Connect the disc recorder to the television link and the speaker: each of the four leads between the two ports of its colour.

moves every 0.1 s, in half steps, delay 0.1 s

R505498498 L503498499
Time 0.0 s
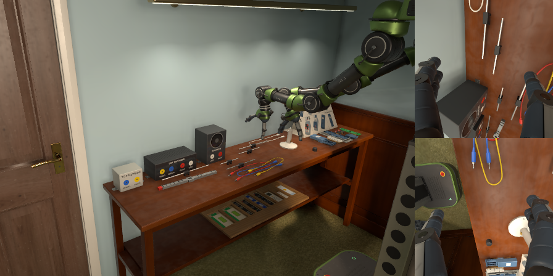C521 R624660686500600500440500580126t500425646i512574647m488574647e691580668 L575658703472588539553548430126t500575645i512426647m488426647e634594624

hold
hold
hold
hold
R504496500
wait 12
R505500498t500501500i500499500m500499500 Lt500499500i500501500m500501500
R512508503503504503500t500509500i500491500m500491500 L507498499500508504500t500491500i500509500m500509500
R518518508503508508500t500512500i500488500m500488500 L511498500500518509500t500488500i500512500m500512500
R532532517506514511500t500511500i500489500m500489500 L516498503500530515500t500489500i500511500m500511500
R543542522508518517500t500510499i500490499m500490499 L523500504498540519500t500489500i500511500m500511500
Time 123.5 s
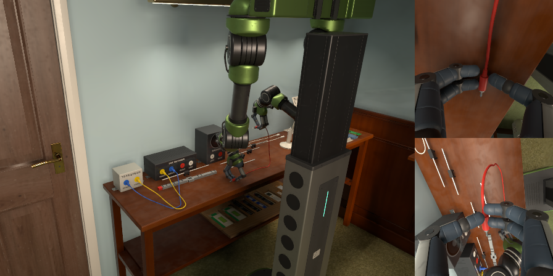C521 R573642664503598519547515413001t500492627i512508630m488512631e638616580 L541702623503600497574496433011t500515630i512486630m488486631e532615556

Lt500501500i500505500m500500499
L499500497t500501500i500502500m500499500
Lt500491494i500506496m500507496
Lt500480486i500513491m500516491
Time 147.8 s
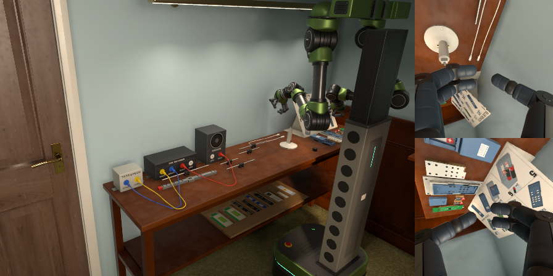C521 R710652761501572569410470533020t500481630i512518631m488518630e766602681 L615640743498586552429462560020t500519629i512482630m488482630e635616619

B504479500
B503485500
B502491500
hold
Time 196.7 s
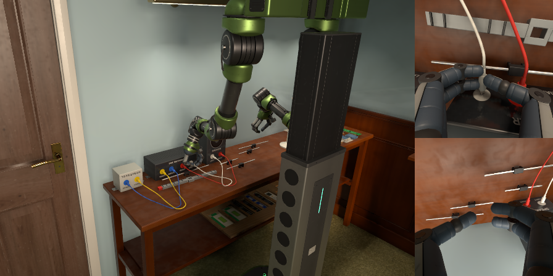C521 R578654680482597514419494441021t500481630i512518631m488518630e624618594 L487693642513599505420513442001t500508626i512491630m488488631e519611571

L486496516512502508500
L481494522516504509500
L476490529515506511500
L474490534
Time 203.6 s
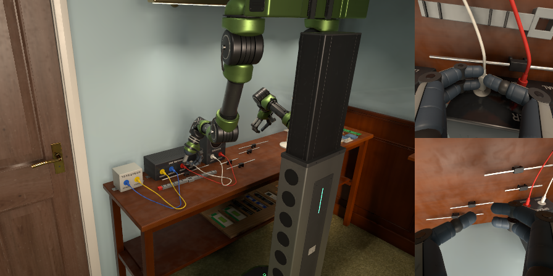C521 R578654680482597514419494441021t500481630i512518631m488518630e624618594 L486693644506599514419513443001t500508626i512491630m488489631e521613566

L500498500t500479483
Lt500486489i500513491m500515490
L503498499t500499498i500501497m500503496
L503496499t500510503i500492500m500494499
Lt500512504i500490501m500493500
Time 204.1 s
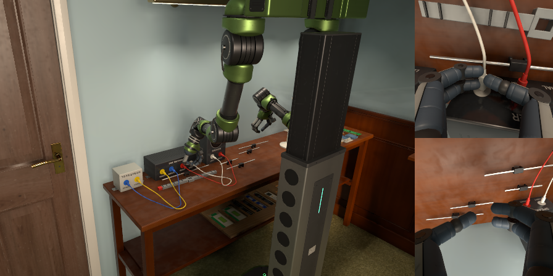C521 R578654680482597514419494441021t500481630i512518631m488518630e624618594 L486693644506599514419513443001t500508626i512491630m488489631e521613566

L502496496t500512504i500490502m500492501
L502494496t500506502i500495501m500496501
L502490496t500501500i500499500
L501476498
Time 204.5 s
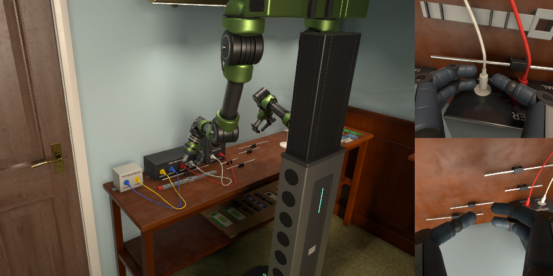C521 R578654680482597514419494441021t500481630i512518631m488518630e624618594 L486692644506599514419513443022t500521630i512481631m488481630e521613566

L502462496m500501500
L513442482t500499500
L527426460497498501500
L538408436499498502500
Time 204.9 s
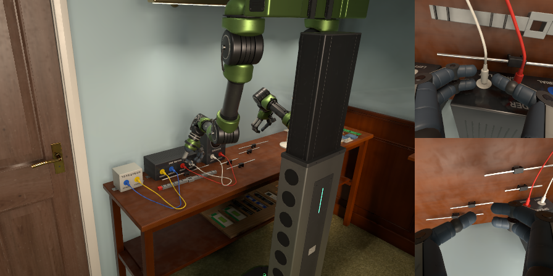C521 R578654680482597514419494441021t500481630i512518631m488518630e624618594 L486687643506599514419513443021t500520630i512482630m488482630e522614564

L545398415500496504500
L546396398506496505500
L548402385512494508500
L542416383516494509500
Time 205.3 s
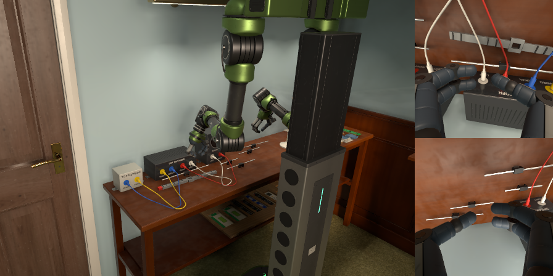C521 R578654680482597514419493441021t500481630i512518631m488518630e624618594 L493672632504599515420512441020t500519630i512482630m488482630e527618550

L536428391516494509500
L528444409515496507500
L523458431511496505500
L514474456507498503500
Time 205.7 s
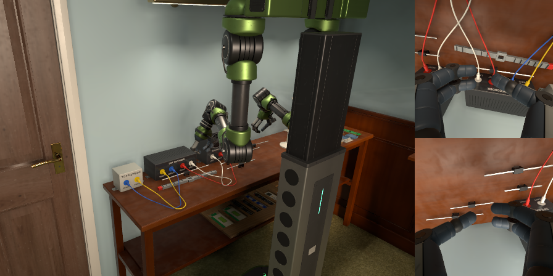C521 R578654680482597514419494441021t500481630i512518631m488518630e624618594 L499659614498597524421513440020t500519630i512482630m488482630e532619529

hold
hold
hold
hold
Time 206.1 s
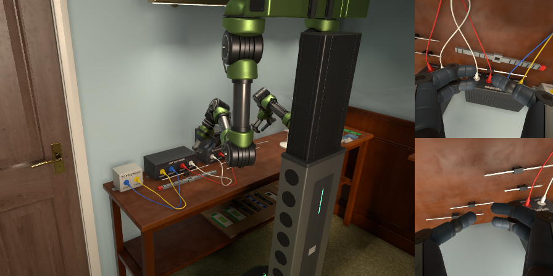C521 R578654680482597514419494441021t500481630i512518631m488518630e624618594 L500656609497596527421514440020t500519630i512482630m488482630e533618522

hold
hold
hold
hold
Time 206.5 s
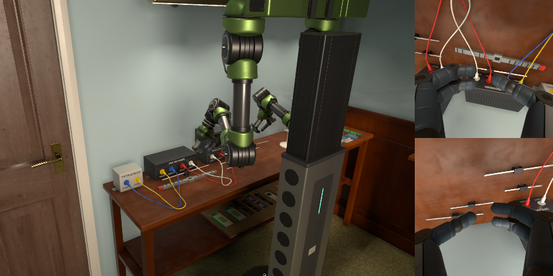C521 R578654680482597514419494441021t500481630i512518631m488518630e624618594 L500656609497596527421514440020t500519630i512482630m488482630e533618522

hold
hold
hold
hold
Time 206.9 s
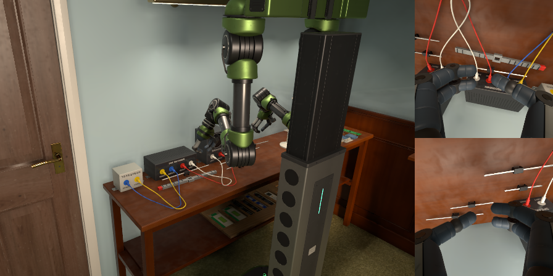C521 R578654680482597514419494441021t500481630i512518631m488518630e624618594 L500656609497596527421514440020t500519630i512482630m488482630e533618522

done
